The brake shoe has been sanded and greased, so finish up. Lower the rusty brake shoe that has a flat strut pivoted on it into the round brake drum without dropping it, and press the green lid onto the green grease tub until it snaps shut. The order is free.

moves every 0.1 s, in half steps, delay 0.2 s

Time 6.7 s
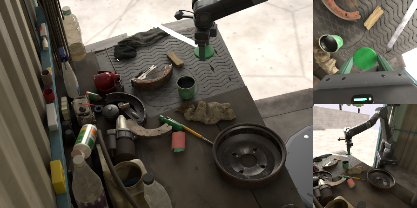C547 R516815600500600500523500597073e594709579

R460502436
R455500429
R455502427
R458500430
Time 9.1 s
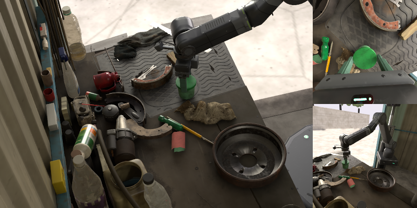C547 R499825574500600500523500597073e580722566

R502512499
R503516501
R503520501
hold
hold
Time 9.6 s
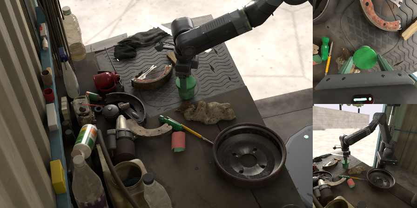C547 R499825574499600500523500597073e580722566

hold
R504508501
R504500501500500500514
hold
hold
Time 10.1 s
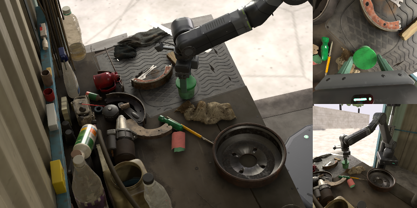C547 R499826574499600500523500597073e580722567

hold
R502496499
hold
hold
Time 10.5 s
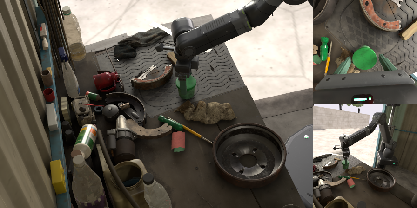C547 R499826574500600500523500597087e580722567

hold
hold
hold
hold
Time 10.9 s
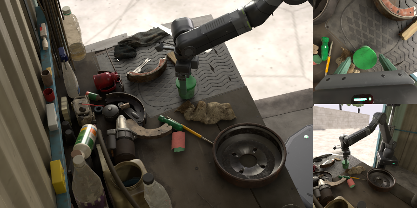C547 R499826574500600500523500597087e580722566

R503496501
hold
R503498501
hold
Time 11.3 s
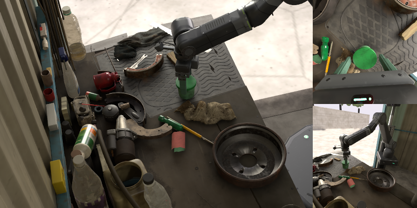C547 R499825574500600500523500597087e580722567

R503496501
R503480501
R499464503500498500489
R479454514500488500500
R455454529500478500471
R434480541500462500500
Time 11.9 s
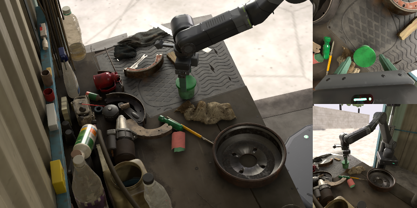C547 R498820574500600500521500598087e581721567

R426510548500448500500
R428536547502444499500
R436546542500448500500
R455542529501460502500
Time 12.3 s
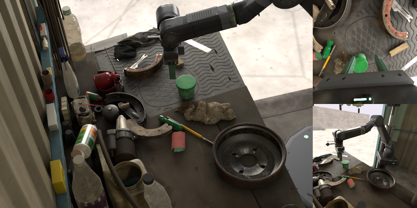C547 R484819583500600500490500599058e570735572

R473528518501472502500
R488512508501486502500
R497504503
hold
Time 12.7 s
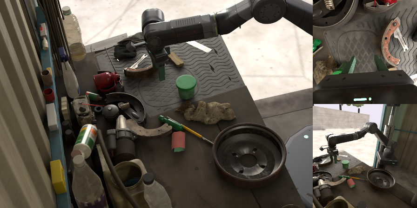C547 R474827589500600500463500593058e563745574

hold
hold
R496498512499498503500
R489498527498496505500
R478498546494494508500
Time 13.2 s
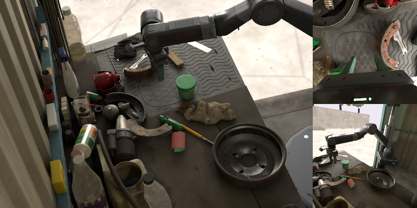C547 R474827590499600500463500593058e563746575

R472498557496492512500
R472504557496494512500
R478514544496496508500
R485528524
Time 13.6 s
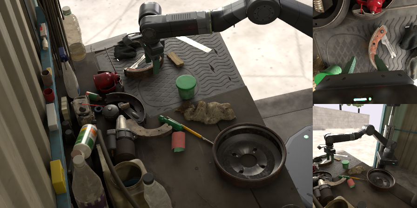C547 R468827601492600497458500591058e561750581

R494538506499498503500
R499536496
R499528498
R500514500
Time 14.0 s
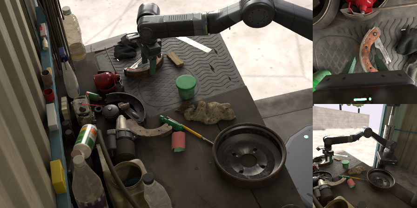C547 R465835604491599495457500590058e559756583

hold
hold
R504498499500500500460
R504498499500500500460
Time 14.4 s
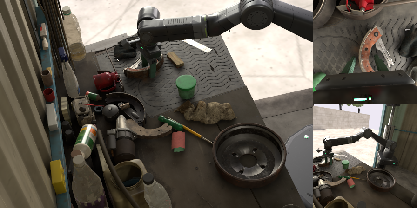C547 R465837604490599495457500590058e558757583

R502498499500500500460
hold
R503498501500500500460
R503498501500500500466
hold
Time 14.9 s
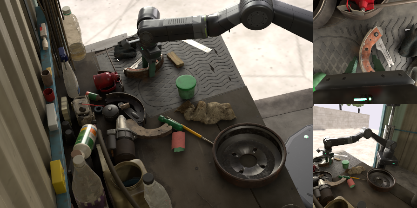C547 R465837604491599495457500590029e558757583

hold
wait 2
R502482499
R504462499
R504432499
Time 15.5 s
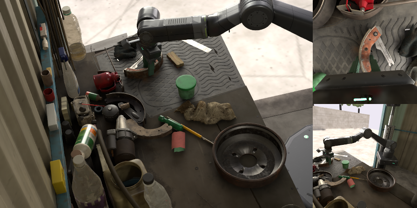C547 R465836604491599495457500590029e558757583

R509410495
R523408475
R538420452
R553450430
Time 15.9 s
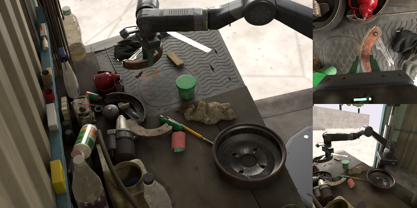C547 R467820601491599495457500590029e562748582

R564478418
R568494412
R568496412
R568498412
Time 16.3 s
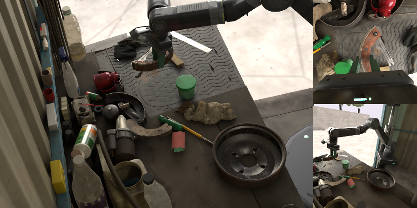C547 R479814584491599495457500590029e573730573

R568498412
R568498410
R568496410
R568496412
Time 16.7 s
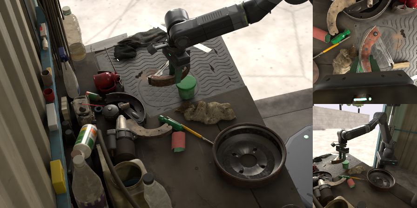C547 R493815564491599495457500590029e584719564

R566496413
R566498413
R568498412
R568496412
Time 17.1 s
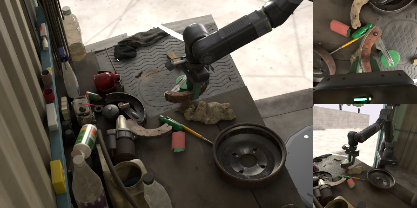C547 R507815545491599495457500590029e593712555

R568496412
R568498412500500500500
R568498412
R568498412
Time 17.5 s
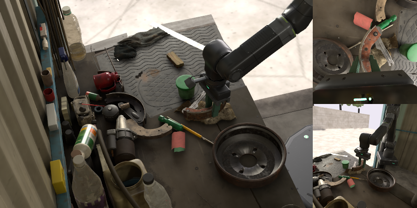C547 R521816525491599496457500590029e603708547

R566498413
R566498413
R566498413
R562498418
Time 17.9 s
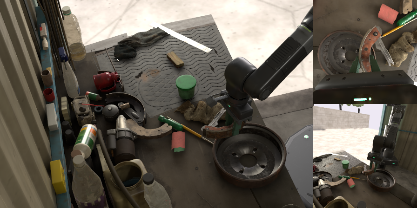C547 R535816505491599496457500590029e611706540

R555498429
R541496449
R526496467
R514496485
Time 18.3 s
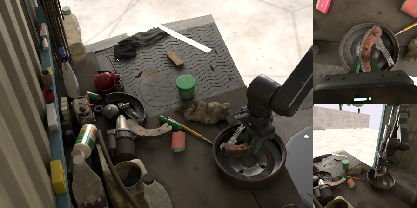C547 R546816490491599496457500590029e616706533

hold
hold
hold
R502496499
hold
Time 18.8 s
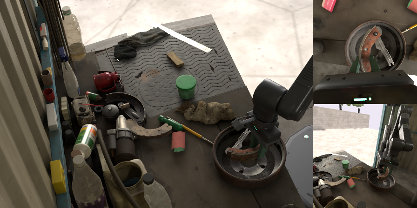C547 R548816488491599495457500590029e617706533

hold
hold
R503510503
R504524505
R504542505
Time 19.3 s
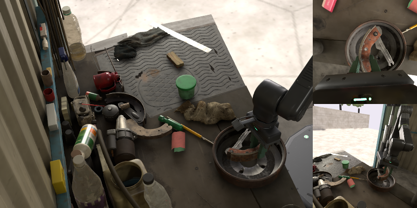C547 R548817487491599495457500590029e617706532

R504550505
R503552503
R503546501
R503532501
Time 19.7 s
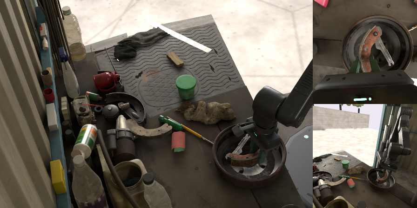C547 R548827488491599495457500590029e613710529

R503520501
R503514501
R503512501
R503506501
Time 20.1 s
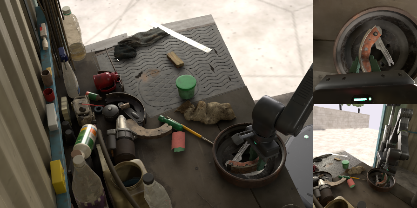C547 R548834488491599495457500590029e611712526

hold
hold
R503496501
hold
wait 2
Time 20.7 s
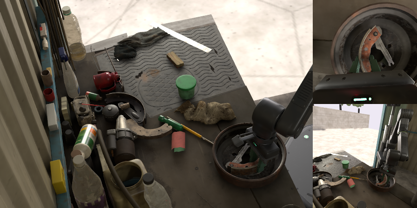C547 R548835488491599495457500590029e611713526

R500498500500500500517
hold
hold
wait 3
R503494501
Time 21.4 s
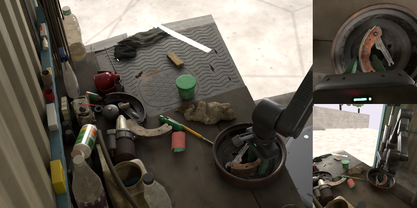C547 R548835488491599496457500590046e611713526

R503482501
R503462501
R501436502
R501416502500500500523
R503404501
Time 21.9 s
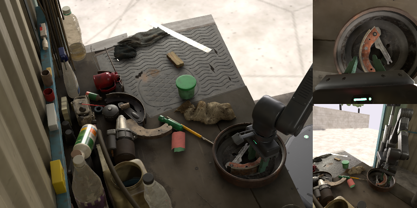C547 R548830488491599496457500590046e614709529

R503402501500500500540
R502406499500500500540
R502420499500500500540
R503442501500500500533
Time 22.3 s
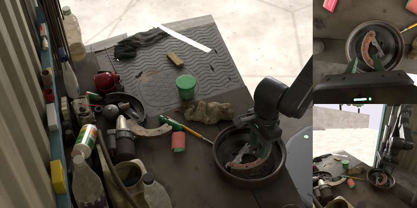C547 R548809488490599495457500590056e621703536

R501466502
R501484502
hold
hold
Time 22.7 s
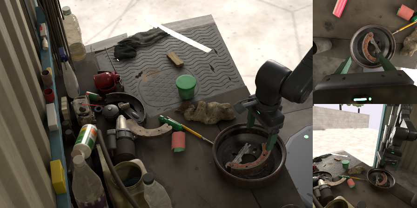C547 R548799488490599495457500590092e623701538

hold
hold
hold
hold
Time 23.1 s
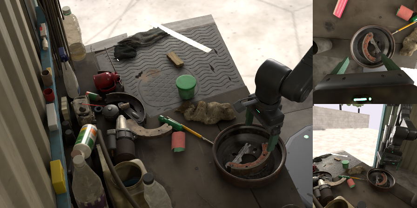C547 R548798488491599495457500590100e623701538

hold
hold
hold
hold
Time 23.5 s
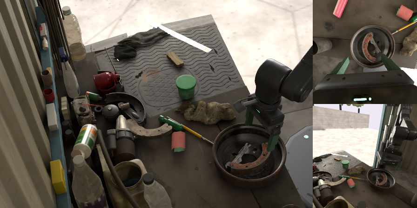C547 R548798488491599495457500590100e623701538

done
